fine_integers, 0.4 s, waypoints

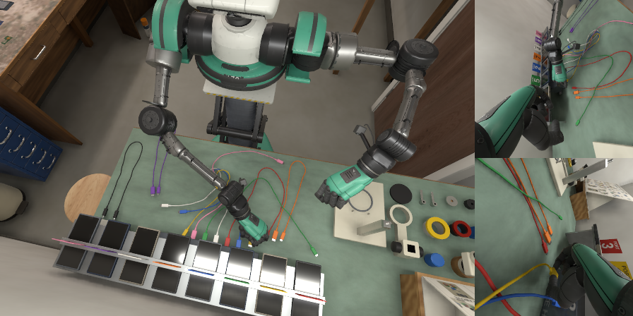R 577 157 27, 54 -6 -84, 11 99 0, 4, tips 17 33 106, 18 60 108, 6 45 62, -10 43 56, -22 42 51. L 442 360 231, 33 16 -93, -42 91 0, 14, tips 17 -27 106, 17 -67 108, 7 -44 74, -10 -40 66, -21 -39 60. Base. Camera 673 130 909, -41 -9 -91, -20 98 0
57727,15705,2695,1449,25651,-418,432,1681,3302,10641,1836,5965,10814,640,4505,6240,-972,4320,5566,-2200,4191,5085,44205,35987,23070,-5960,27094,1167,1395,1685,-2666,10594,1724,-6743,10753,653,-4378,7375,-994,-4028,6618,-2092,-3927,5951,0,0,0

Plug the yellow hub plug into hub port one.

57748,15617,2680,1455,25636,-401,0,1782,3814,10424,1864,5351,10507,642,4481,6301,-981,4343,5551,-2167,4192,5084,44208,35971,23067,-5960,27096,1166,1439,1688,-2659,10595,1761,-6721,10737,649,-4366,7355,-927,-4030,6579,-2065,-3928,5901,14,-6,-2
